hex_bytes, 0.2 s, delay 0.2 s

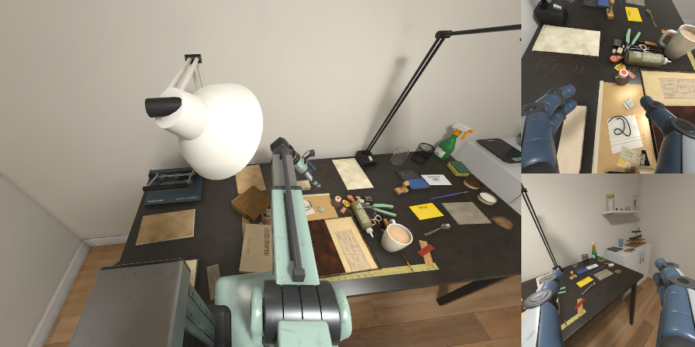R 685 442 39, 57 7 82, 82 2 -57, 126, tips 0 -75 146, 12 74 147, -12 74 147. L 247 694 670, 70 71 1, 9 -8 -99, 92, tips 0 55 145, 12 -54 147, -12 -54 147. Camera 840, 0 71 71, 100 0 0

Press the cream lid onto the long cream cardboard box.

8008008008008008000008008008008008008008008008006746D685183E7D182A44E800800800800800800800800800
